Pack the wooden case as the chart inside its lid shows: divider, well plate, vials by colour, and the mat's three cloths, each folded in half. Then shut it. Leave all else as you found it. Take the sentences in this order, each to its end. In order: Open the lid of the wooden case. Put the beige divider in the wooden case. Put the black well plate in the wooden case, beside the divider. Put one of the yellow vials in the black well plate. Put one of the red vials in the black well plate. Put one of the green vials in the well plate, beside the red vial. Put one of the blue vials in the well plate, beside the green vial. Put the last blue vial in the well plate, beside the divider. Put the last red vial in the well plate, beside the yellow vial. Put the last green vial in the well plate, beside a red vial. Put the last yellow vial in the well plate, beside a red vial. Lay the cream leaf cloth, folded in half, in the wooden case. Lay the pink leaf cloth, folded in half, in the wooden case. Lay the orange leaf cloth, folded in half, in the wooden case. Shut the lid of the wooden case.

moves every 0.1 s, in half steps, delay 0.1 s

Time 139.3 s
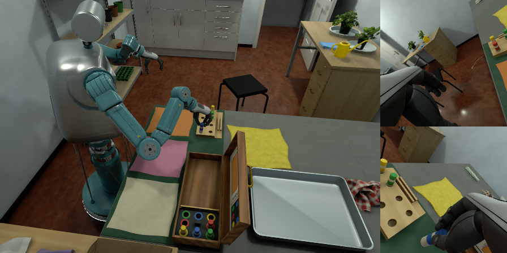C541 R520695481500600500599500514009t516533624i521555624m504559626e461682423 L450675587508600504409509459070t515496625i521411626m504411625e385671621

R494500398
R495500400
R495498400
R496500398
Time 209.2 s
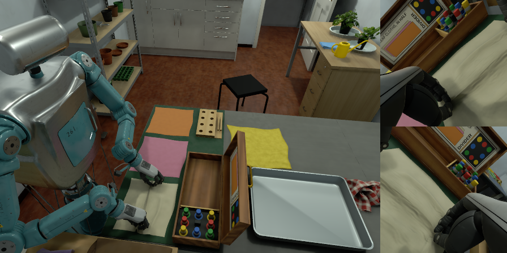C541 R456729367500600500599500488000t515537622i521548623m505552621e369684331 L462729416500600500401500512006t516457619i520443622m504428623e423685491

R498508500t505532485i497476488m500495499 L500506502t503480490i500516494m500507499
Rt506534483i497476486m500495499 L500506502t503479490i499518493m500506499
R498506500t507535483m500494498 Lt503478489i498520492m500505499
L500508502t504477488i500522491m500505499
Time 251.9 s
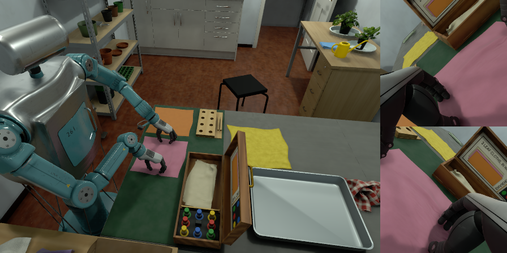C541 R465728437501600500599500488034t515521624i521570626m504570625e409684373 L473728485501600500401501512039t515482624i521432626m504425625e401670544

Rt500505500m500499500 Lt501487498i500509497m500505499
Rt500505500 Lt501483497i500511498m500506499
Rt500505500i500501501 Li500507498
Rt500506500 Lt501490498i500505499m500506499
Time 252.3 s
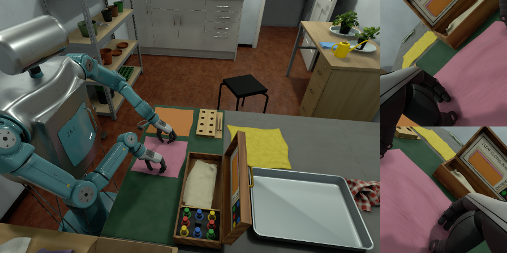C541 R465728437500600500599500488031t515524625i521571625m504570626e409684373 L473729485500600500401500513020t516469623i521441623m504428624e401670544

Rt500506500i500501500 Lt500494499i500504499m500507499
Rt500505499i500497499 L496506500500498502500t499507503i500494503m500498501
Rt501511497i500492498m500495498 L496506500t499504503i500497503
R502506498t502516495i500489498m501493498 L498508500t499502502i500499502
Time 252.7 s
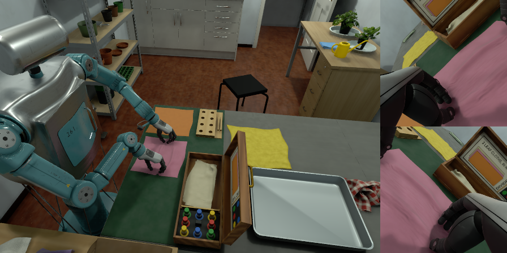C541 R464728437500600500599500488029t515526625i521570625m504570626e409684373 L473729485500600500401500512016t516467623i521442624m504430624e401670543

Rt502516495i500491498 Lt499499501i500502501
Rt501511497 Lt499497501i500503501
R500506500i500497500m500497500 L498508502t500496500i500504500
Rt500503500i500498500 Lt500495500i500506500
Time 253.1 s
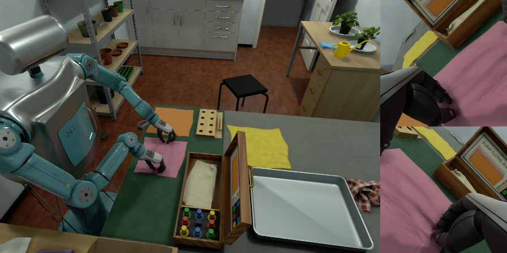C541 R465729436500600500599500488005t517542620i521560623m505565624e409684373 L473728485500600500401500512016t516467625i521444626m504428625e401670543

R500506500i500498500m500496500 Lt499493499i500507499
Rt500504499i500497499m500496499 L496508500i500501499
R498508498m500496499 Lt500495500i500500499
Rt500504498i500497499m500496499 Lt500495500
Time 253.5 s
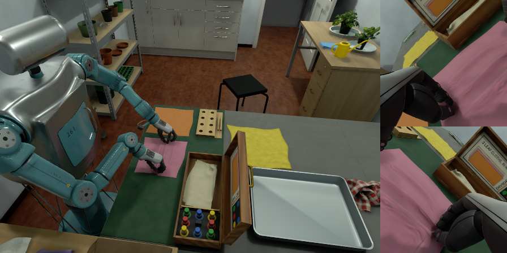C541 R465729437500600500599500488002t517543621i521558623m505563624e409684373 L473728485501600500401501512010t515461624i521445626m504427625e401670543

Rt500504499 Lt500495500
Rm500497500 Lt500494499
Lt500494499
Rt500504499i499496499m500497500 Lt500495498i500505499m500501500
Lt501490496i499509497m500503499
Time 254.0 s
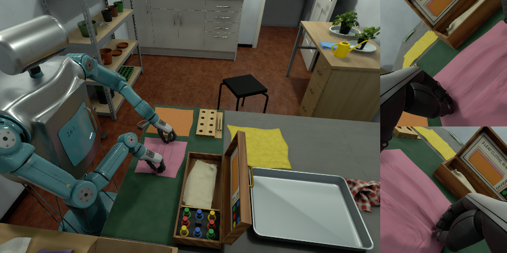C541 R465729437500600500599500488001t517544621i521558623m505561624e408684373 L473728485500600500401500512007t515458625i521444626m504427625e401670544

Rt500505498 Lt502485493i499513495m500506498
Ri500495499m500497499 Lt502487494m500505499
hold
R500500500500500500500 L500500500500500500500t501502502i500502499m500501501
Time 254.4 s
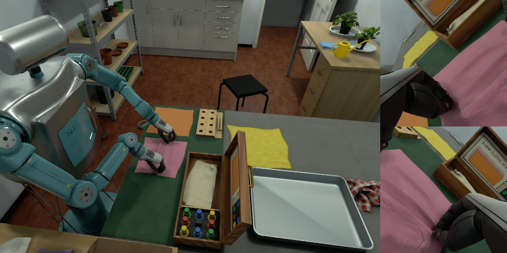C541 R465729437500600500599500488000t517544621i521558624m504561624e408684373 L473729485501600500401501512000t514452622i522445626m504432624e401670543

Rm500497500 Lm500502501
Lt501500501m500503501
Rt500506498 Lt501498500m500504501
Ri500495498m500498499 Li499502500m500505500
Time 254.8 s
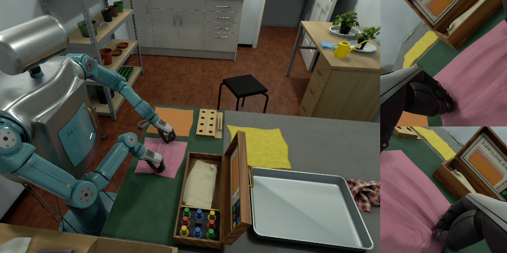C541 R465729437500600500599500488000t517544621i521558624m504558624e408684373 L473728485501600500401501512000t514455625i522445626m504434625e401670544

Lm500505500
Ri500494498 Lm500506500
Rt500506498m500498500 Lm500505500
Lt501501500i500502499m500507500
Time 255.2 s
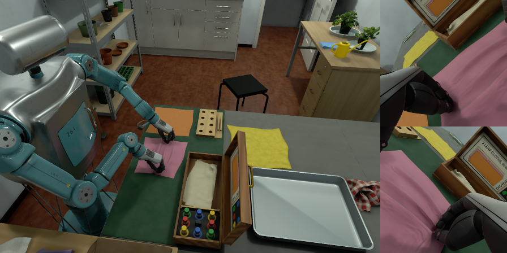C541 R465729437500600500599500488000t517544621i521558624m504558623e408684373 L473728485501600500401501512000t514455625i521445626m504441626e401670544

R500500500 L500498500t501511500i500496499m500501500
R500498500 L500494500500500502500t501516500i500488499m500493500
R500494500m500498499 L498490500t501518500i500484499m500485500
R502492500t500507497 L496490500t500519500i500483500m500484500
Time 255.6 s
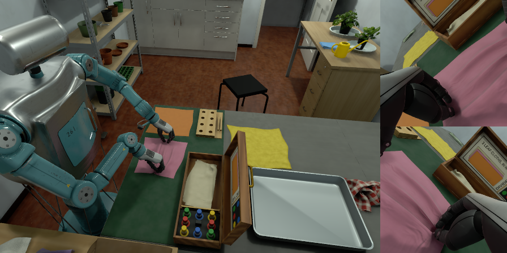C541 R465728437500600500599500488000t517544621i521558624m504557624e408684373 L473727485500600500401500512012t515466625i521438625m504440626e401670544

R502490500 L494492501t500519499i500484500m500483499
R500490500t500507498 L496494500t500518499i500485500m500484499
R500492500 Lm500489500
R500494500 Lt500506500
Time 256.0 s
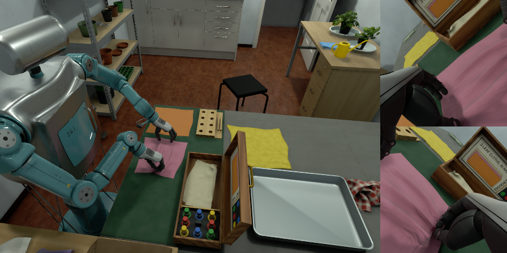C541 R465726437500600500599500488000t517545622i521558624m504556623e409684373 L472726485500600500401500512055t515488624i521418625m504418625e401669544

R500496500i499493498m500499500 L500500500
Ri499492498 Lm500499500
Rt500507497
Rm500499500
hold
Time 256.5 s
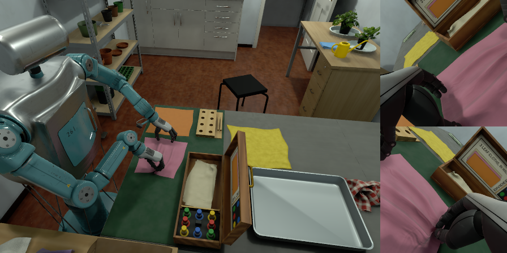C541 R465726436500600500599500488000t516545622i521557625m504555623e409684373 L472726485500600500401500512062t515492624i521415625m504415625e401669545

Ri500492497m500499500
hold
hold
Rt501507497
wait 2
L500504500
L500508500
L502510498
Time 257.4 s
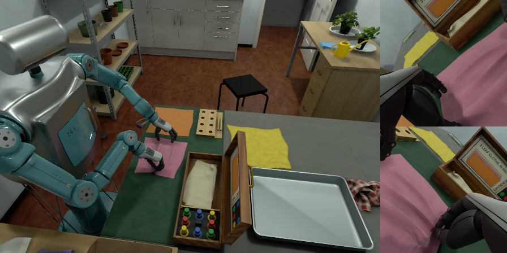C541 R465726437500600500599500488000t516546622i522557625m505554623e409684373 L472726485500600500401500512062t515492624i521415625m504415625e401669544

L502510498
hold
L500504500
hold
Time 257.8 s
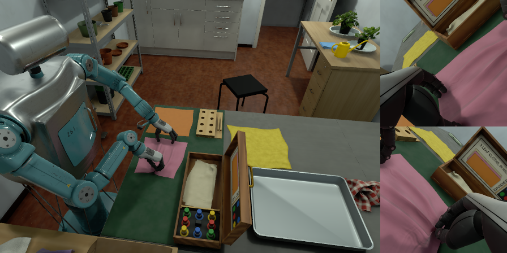C541 R465726436500600500599500488000t516546622i522557625m505554623e409684373 L472728485500600500401500512062t515492624i521415625m504415625e401670544

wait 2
L500502500
L500504500
L500506500
L500508500
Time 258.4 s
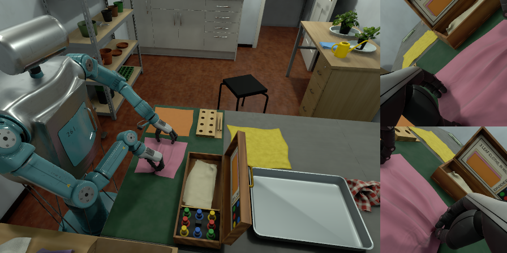C541 R465726436500600500599500488000t516546622i522557625m505554623e409684373 L472728485500600500401500512062t515492624i521415625m504415625e401670543

L498510500
L498508500
hold
Lm500499501
hold
L498506500
hold
Lt501499500
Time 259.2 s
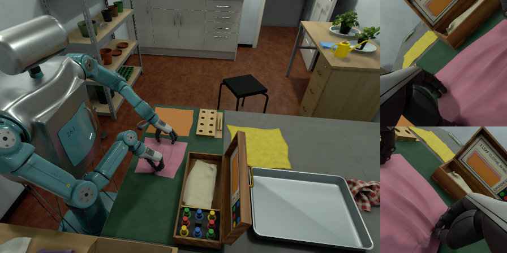C541 R465726436500600500599500488000t516546622i522557625m505554623e409684373 L473729485500600500401500512062t515492624i521415625m504415625e400670543

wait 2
Lt500495500i500506500m500505500
hold
L498508500
Lt500495500i500505500m501500500
Li500505500
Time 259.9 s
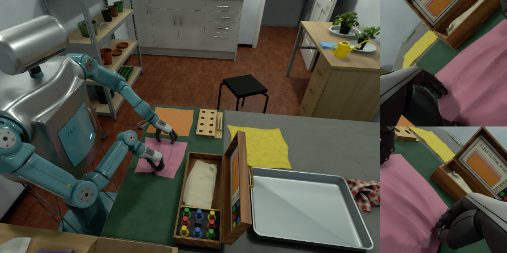C541 R465726436500600500599500488000t516546622i522557625m505554623e409684373 L473729485501600500401501512058t515491624i521420625m504416625e400670543

Li500505500
Lt500495500i500505500
hold
L498506500t500495500i500505500
Lt501500500i500505500
L498508500t501494499i500504499m500502500
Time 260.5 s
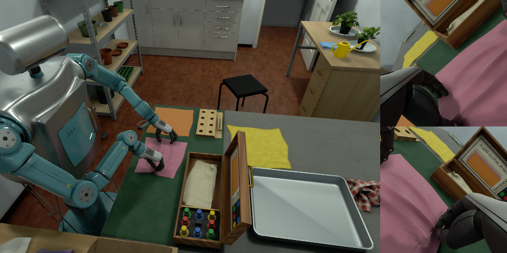C541 R465726436500600500599500488000t516546622i522557625m505554623e409684373 L473729485500600500401500511054t515488624i521424626m505416625e400670543

Lt501488499i500508499m500504500
Lt501483498i499511498m500506500
Lt501484498i499511498m500507499
Lt501487498i500509498m500508499
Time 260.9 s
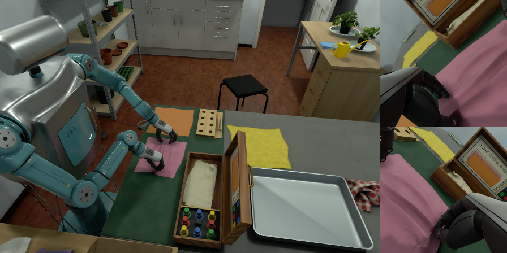C541 R465726436500600500599500488000t516546622i522557625m505554623e409684373 L473729485501600500401501512038t516477623i521432624m504417625e400670543

Lt500492499i500506499m500510499
Lt500494499i500505500m500509500
L496508500t500495499i500504500m500509500
Lt500496499i500504499m500508499
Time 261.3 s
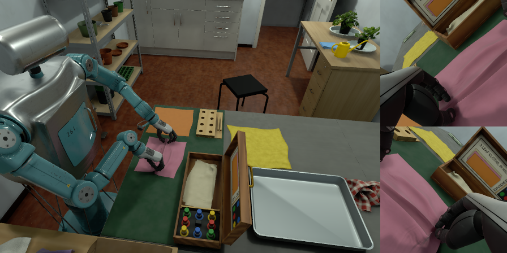C541 R465726436500600500599500488000t516546621i522557625m505554623e409684373 L473729485501600500401501512020t516467622i521440623m504423624e400670543

Lt500496499i500504499m500509499
hold
L494508501t500497500i500503500m500507500
Lt500497500m500506500
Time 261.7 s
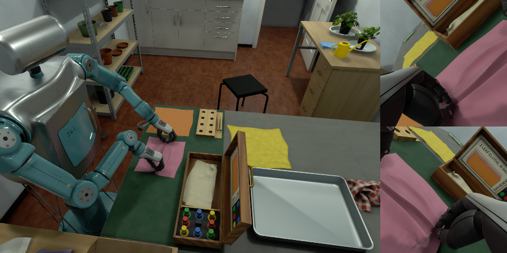C541 R465726436500600500599500488000t516546621i522557625m505554623e409684373 L473729485501600500401501512011t516462621i521444622m504429624e400671543

L494510501i500503500m500506500
Lt500497499i500504499m500507499
Lt500496499m500507499
Lm500507499
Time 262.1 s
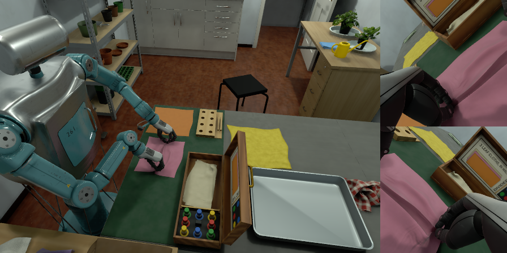C541 R465726436500600500599500488000t516546621i522557625m505554623e409684373 L473729485501600500401501512008t516461621i521446623m504430624e400671543

L492508501
Li500504499m500506499
L494510501t500496499
Lm500505500
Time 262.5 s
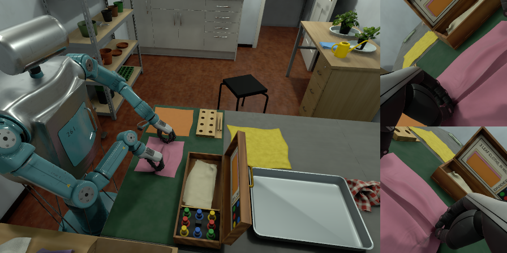C541 R465726436500600500599500488000t516546621i522557625m505554623e409684373 L473729485501600500401501512005t517461621i521446623m504435624e400671543

Lt500495499i499505499
hold
Lt500494498i499506498m500504499
L494508503t500493498i500506498m500505499
hold
Li500507498
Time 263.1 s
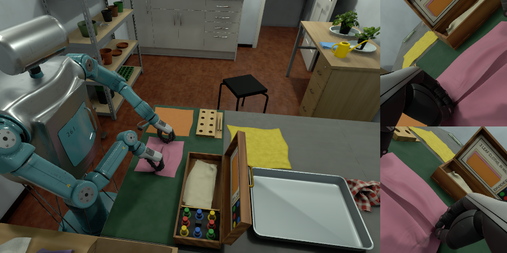C541 R465726436500600500599500488000t516546621i522557625m505554623e409684373 L473729485501600500401501512003t516460622i521447624m504439623e400671543

Lt500492498m500502500
Li499508498
Lt500492497m500502500
Lt500491497i499509497m500502500
L496510502m500502500
R500498502 L496508502i500509497
R500494502 L496502502502502502500t501490496m500502499
R502488502498500502500 L496496502m500502499
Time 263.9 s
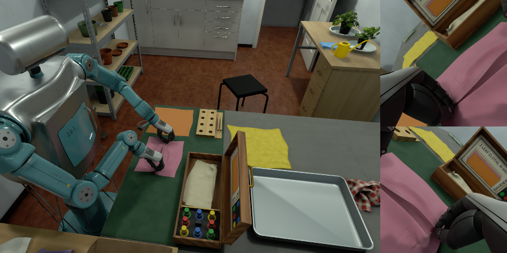C541 R465726436500600500599500488000t516546621i522557625m505554623e409684373 L473729485500600499401501512001t516461623i521447625m504441624e401670543

R502484500 L496490502t500489496i499509496
R502482500 L498484502
R502484498 L500480500
R502484500 L502478498m500501500
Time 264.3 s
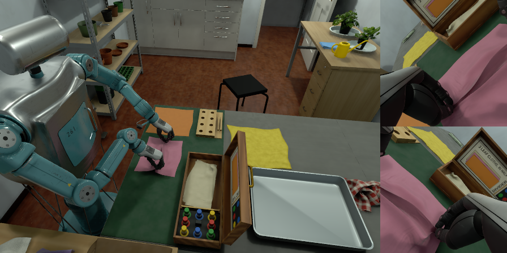C541 R465723437499600500599501488000t516546621i522557625m505554623e410683373 L472727485500600500401500512000t515459622i522448625m504443623e401669544

R502484500 L500478500t502491497
R502482500 L500478500
R502484500 L500480500i499507498
R502484500 L502480498500500502500
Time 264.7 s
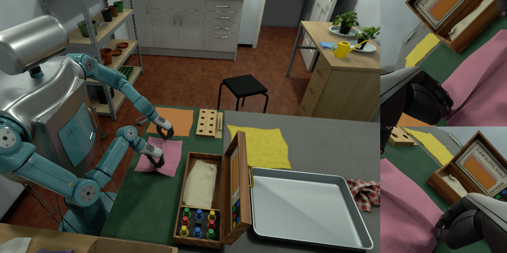C541 R466719436499600500599501488000t516546621i522557625m505554623e411683373 L472722485500600500401500513000t513456621i521450624m504444623e402668545

R502486500 L502484500t502504503i500501501m500501502
Li500500501
Lt502501502m500502501
R500500500 L500500500t502498501m500504501
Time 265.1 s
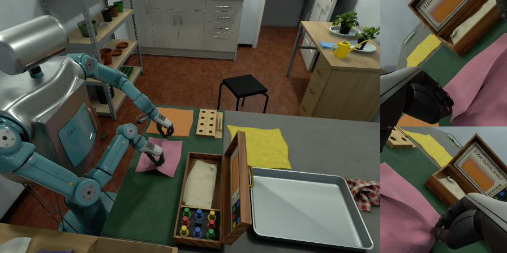C541 R466716436499600500599501488000t516546621i522557625m505554623e412682374 L472719485499600500401499513000t513459623i522449626m504444625e403667546

Lm500504500
Lt502496499i499503499m500501500
Lm500500499
hold
Lt501496499
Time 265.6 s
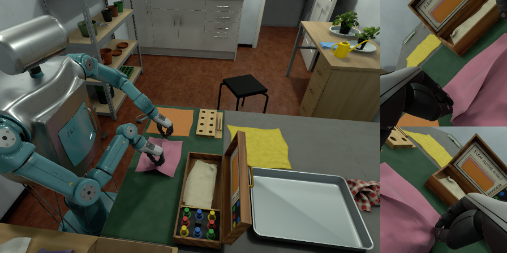C541 R466716436499600500599501488000t516546621i522557625m505554623e412682374 L472719485499600500401499513000t514457624i521449626m504447625e403667546

hold
hold
Lt502497499
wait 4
Lm500501500
Lt502498499i500502499
R500504500 L500502500t501506500i501492501m500493501
R500508500 L500504500t501520501i501481501m500486501
R500512500 L500506500t501527501i501473500m500476500
R500514500 L498506500i499479499
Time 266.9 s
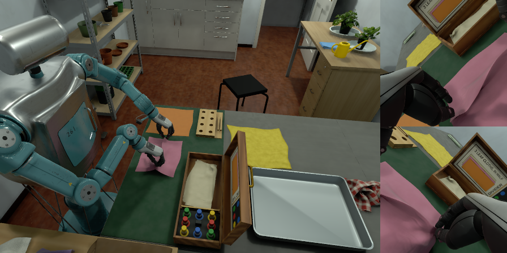C541 R466717436499600500599501488000t516546621i522557625m505554623e412682374 L472719485499600500401499513017t515469625i522437627m504438626e403667545

R500514500 L498506500m500487500
R500514498 L500506500500500498500
R500514498 L500508500
R500514500 L500508500
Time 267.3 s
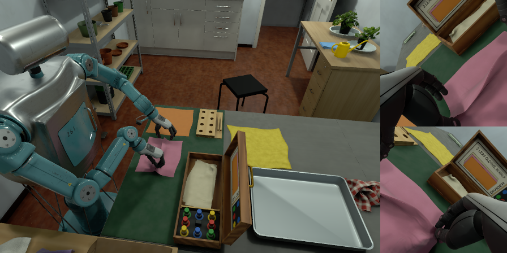C541 R466720436499600500599501488000t516546621i522557625m505554623e411683374 L472721485500600500401500513049t515485625i521421626m504421626e402668545

R500510500502500498500
R500506500 L500502500
R500504500
hold
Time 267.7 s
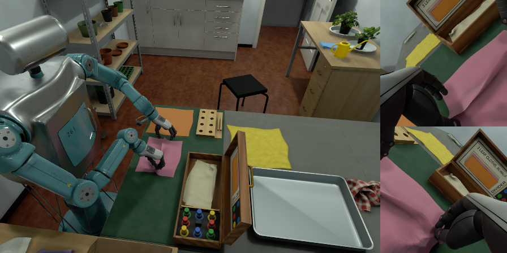C541 R466722436500600500599500488000t516546621i522557625m505554623e410684373 L472722485500600500401500513050t515485625i521420626m504421626e402668545

hold
hold
Rt500506498 L500504500
Rt500496500i499501499m500507501 L500506500
Rt499479503i499513501m500517502 L500508500
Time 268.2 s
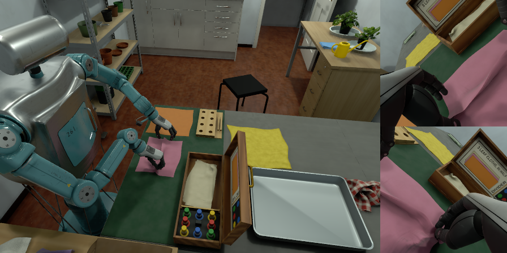C541 R466722436500600500599500488000t516546621i522557625m505554623e410684373 L472722485500600500401500513050t515485625i521420626m504421626e402668545

Rt499470503i500521501m500519502 L500506500
Rt499474502i500519501m500518501 L500506500
R502502500 L500506500
R502504500t500494500 L500508500
